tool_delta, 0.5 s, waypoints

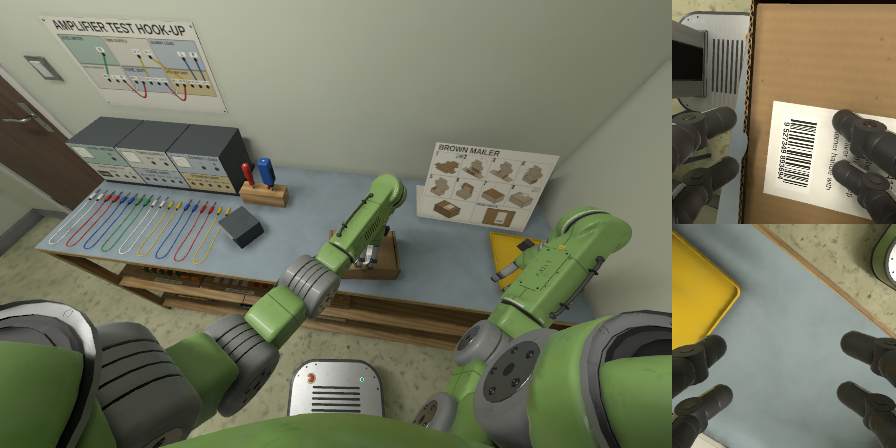R 495 612 258, 5 100 7, -86 8 -50, 70, tips 18 -43 145, 18 43 145, -18 43 145, -18 -43 145. L 82 672 355, -21 95 -22, -5 22 97, 59, tips 18 37 147, 18 -37 147, -18 -38 147, -18 41 146. Base. Camera 784, 0 81 58, 100 0 0

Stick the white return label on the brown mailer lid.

R499499501500500500501t500500500i500500500m500500500r500500500 L501507488490492500501t500499500i500500500m500500500r500503502 B500500500
